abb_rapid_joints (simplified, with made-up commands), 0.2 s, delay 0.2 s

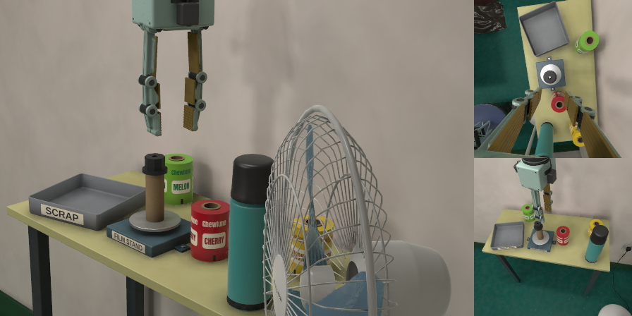R joints -31 55 87 0 39 137, 786 453 239, -1 -1 -100, 96 -26 0, 60. Torso joints 225. Camera -95 -478 590, 71 63 -31, 67 -74 3
MoveAbsJ [-31.0,54.9,86.6,-0.4,39.3,136.5], v10, fine, tool0;
g_MoveTo 59.7;
Set_torso [224.9];

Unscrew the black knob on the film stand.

MoveAbsJ [-33.3,56.8,84.9,-0.5,38.3,144.2], v80, fine, tool0;
